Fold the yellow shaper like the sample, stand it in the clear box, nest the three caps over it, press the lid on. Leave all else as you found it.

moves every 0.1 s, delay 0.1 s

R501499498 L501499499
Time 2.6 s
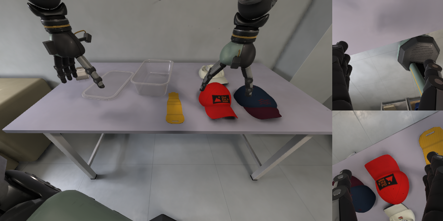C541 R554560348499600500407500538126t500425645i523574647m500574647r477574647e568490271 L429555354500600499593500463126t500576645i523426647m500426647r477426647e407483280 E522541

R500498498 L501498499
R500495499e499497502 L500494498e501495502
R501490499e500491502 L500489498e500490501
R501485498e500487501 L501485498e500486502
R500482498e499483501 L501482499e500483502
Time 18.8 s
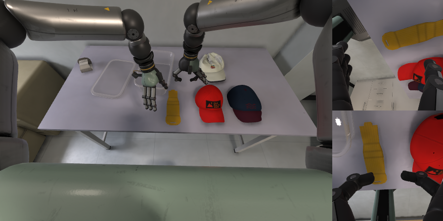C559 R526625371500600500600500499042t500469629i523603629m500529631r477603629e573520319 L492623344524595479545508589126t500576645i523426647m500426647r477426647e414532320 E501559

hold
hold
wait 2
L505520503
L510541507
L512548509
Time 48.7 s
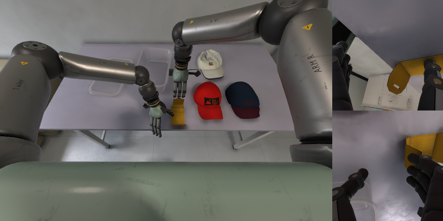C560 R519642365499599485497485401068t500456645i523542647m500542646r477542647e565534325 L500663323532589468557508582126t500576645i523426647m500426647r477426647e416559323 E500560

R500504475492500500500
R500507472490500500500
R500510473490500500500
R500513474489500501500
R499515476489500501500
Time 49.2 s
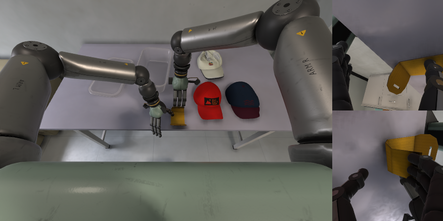C560 R519646351499595470498470405068t500456645i523542647m500542646r477542647e566538326 L500663323532589468557508582126t500576644i523426647m500426647r477426647e416559323 E500560

R500518478490500500500
R500518483491500500500 Lt500497502
R500517486491500500500
R500515489493500500500
R500512492495500500500
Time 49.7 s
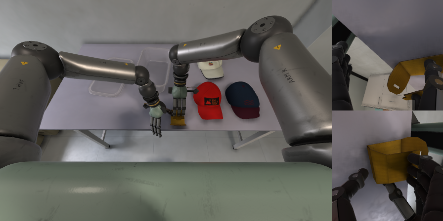C560 R519656341499588452498452412068t500456645i523542647m500542646r477542647e562547327 L500663323532589468557508582126t500576645i523426647m500426647r477426647e416559323 E500560

R500506496497500500500
hold
hold
hold
R501501498502500500500
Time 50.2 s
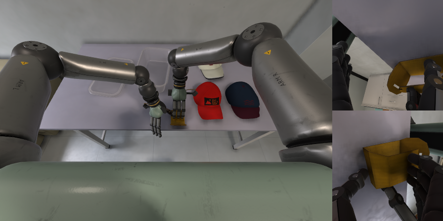C560 R519658339499586449498449414068t500456645i523542647m500542646r477542647e559551327 L500663323532589468557508582126t500576645i523426647m500426647r477426647e416559323 E500560

R501501498504500500500 L498503499
L496498498t500497501
L492493495498498502500
L487490490499497502500
L484488483499496501500t500501499
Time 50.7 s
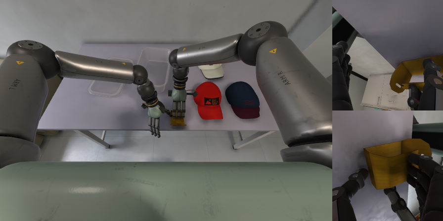C560 R518659339499588452498452412069t500456645i523542647m500542646r477543647e561550327 L497661321532589468556510583126t500573646i523426647m500426647r477426647e414558322 E500560

L486488476499496500500t500502499
L490488470
L494488465
L498488463
L506491465t500501500
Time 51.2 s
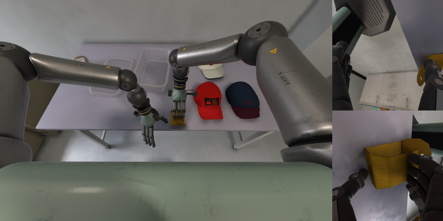C560 R519659339499588452498452412069t500456645i523542647m500542646r477543647e562550327 L492655306533589469552511585126t500575645i523426647m500426647r477426647e403556317 E500560

L514496470e510502505
L521498478
L526499487
L529500495
L528500501
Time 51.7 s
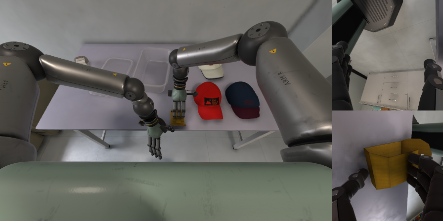C560 R519659339499588452498452412069t500456645i523542647m500542646r477543647e561550327 L501653294533589468552511585126t500576645i523426647m500426647r477426647e409558320 E500560

L517499502
L505499500
L500499499501500500500
hold
L500500500
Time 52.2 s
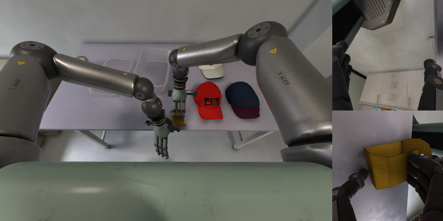C560 R519659339499588452498452412069t500456645i523542647m500542646r477543647e562550327 L507653295532589468552511585126t500576645i523426647m500426647r477426647e416559322 E500560

L501500501
L500500505
L500499509
L500497510
L500496510
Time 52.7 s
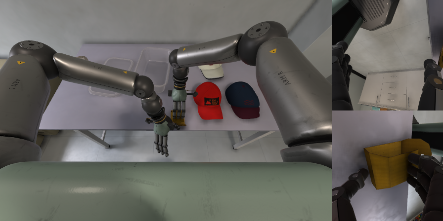C560 R519659339499588452498452412069t500456645i523542647m500542646r477543647e561550327 L507653299532589468552511585126t500576645i523426647m500426647r477426647e416558322 E500560

L500496509
L500496507500499500500
L500496505
L500498504
hold
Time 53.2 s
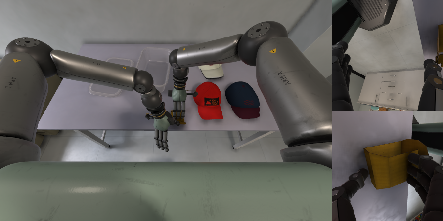C560 R519659339499588452498452412069t500456645i523542647m500542646r477543647e561550327 L507651303533589469552511585126t500576645i523426647m500426647r477426647e415557322 E500560

hold
hold
L501499500
L501498502
L500498504
L500498504
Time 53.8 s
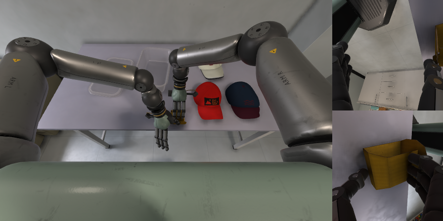C560 R519659339499588452498452412069t500456645i523542647m500542646r477543647e561550327 L507651304533589469552511585126t500576645i523426647m500426647r477426647e416557322 E500560

hold
hold
hold
L500499501
L500499502
L500499503
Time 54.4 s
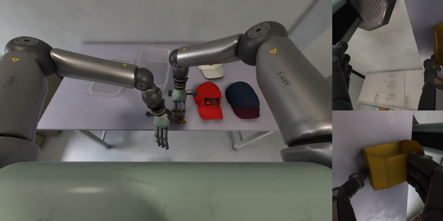C560 R519659339499588452498452412069t500456645i523542647m500542646r477543647e561550327 L507651305533589469552511585126t500575645i523426647m500426647r477426647e416556322 E500560

L500499503t500501499
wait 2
Lt500503498
hold
L500499499t500504498
L499496494
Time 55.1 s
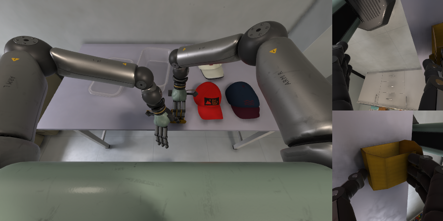C560 R519659339499588452498452412069t500455645i523542647m500542646r477543647e561550327 L507650306533589469552511585126t500574645i523426647m500426647r477426647e416556322 E500560

R500498498t500499500i500502500m500502500r500502500 L495492489t500500499i500502500m500502500r500502500
R500491499t500498500i500503500m500503500 L486484489t500494500i500505500m500505500r500505500e485487495
R501482501502500500500r500502500 L476476493t500489501i500508500m500508500r500508500
R501476499512500500500e523475497 L468473497t500488501i500510500m500510500r500510500
R501474496522502499500t500498500r500502500e540469494 L463473500500499501500t500489501i500511500m500511500r500511500
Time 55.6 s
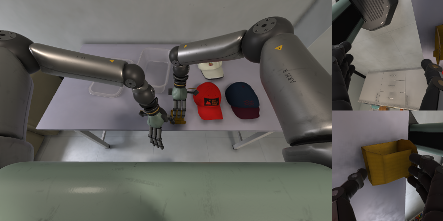C560 R519654339499589455498455411073t500454645i523545647m500545647r477544647e563547326 L499643303533589469551511585118t500568645i523433647m500433647r477433647e409551320 E500560

R501477494522508498500i500501500m500501500e537475492 L461475505499489504500t500492500i500511500m500511500r500511500
R500483495517515498500e525488494 L458478510499479506500t500494500i500511500m500511500r500511500
R499492496510523497500e516500497 L454483514499474508500t500495500i500511500m500511500r500511500
R500499496505529497500e513504498 L452485517499472509500t500494500i500511500m500511500r500511500
R501502495503531497500e509509499 L452486517499472509500t500493500i500511500m500511500r500511500
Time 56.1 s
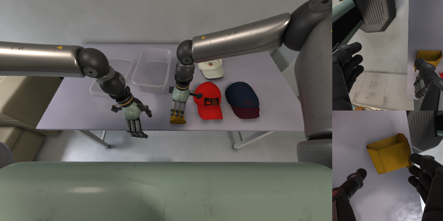C560 R519646338497599486464486408075t500453645i523545647m500545647r477546647e581537324 L473630310532593480514516598088t500557646i523451647m500451647r477451647e382541302 E500560

R500500496503531497500e509508499 L453485517499473509500t500492500i500511500m500511500r500511500
R501500495502531498500e507508499 L453485516499473509500t500491500i500512500m500512500r500512500
R501501495502531498500 L453484517499472509500t500490500i500512500m500512500r500512500
R501501496503531497500 L454484518499472509500t500490500i500511500m500511500r500511500
R501501496503531497500 L453485518499472509500t500490500i500505500m500505500r500505500e490490480
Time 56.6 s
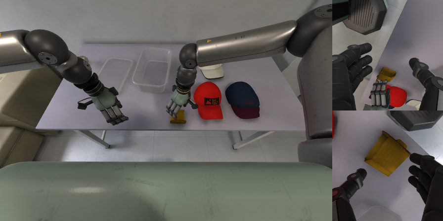C560 R519646337496600492421492439075t500453645i523545647m500545646r477546647e585541323 L449623319524597492465516592063t500547646i523466647m500466647r477466647e371538288 E500560

R500500496503531498500 L453485518499472509500t500491500i500504500m500504500r500504500e493482482
R500500496503532498500 L453484518499472509500t500490500e496481485
R501501496502531497500 L454485517499472509500t500489500e499485490
R501501496502529498500 L453485517500472510500t500491498i500505499m500505499r500505499e500487493
R500500497502518499500 L452485518500472510500t500498499i500501500m500501500r500501500e502486496
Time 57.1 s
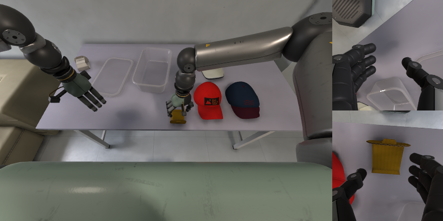C560 R519647335499600499400499493075t500453645i523545647m500546646r477546647e585544323 L422615330510599499421509560044t500533646i523472647m500472647r477472647e367531277 E500560

L458486516499475509500t500498500e505485501
R501500499500501500500 L475490510499484506500t500499500i500498500m500498500r500498500e504490503
Le503496504
L501499499
hold
